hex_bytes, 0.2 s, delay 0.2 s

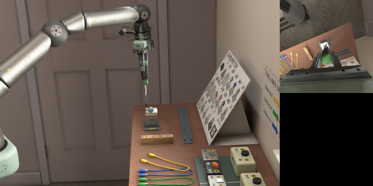R -14 584 1853, 0 100 0, 31 0 95, 34. Base. Camera 845, -2 35 94, 100 5 0

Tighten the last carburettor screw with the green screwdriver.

7FC7E87FE80280524BBE1800800800
